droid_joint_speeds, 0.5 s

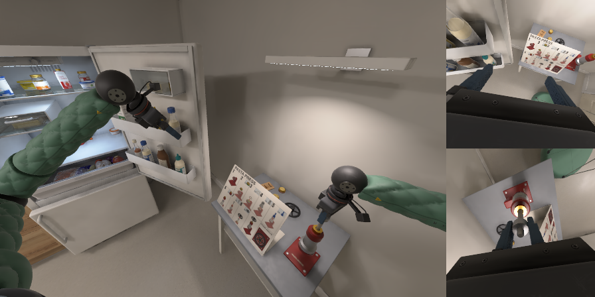R joints 68 68 -78 131 -103 88 -156, 563 -303 1139, 0 0 -100, -63 78 0, 29. L joints 49 64 -19 134 -99 93 20, 618 321 1438, 52 -28 -81, -56 -82 -8, 110. Torso joints 904. Base. Camera 150 17 1684, 82 16 -54, 19 -98 0

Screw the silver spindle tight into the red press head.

[-0.11, -0.01, 0.12, 0.00, -0.02, 0.03, 2.02, 1.00, 0.00, 0.00, 0.00, 0.00, 0.00, 0.00, 0.00, 0.00, 0.000, 0.000, 0.000, 0.000]
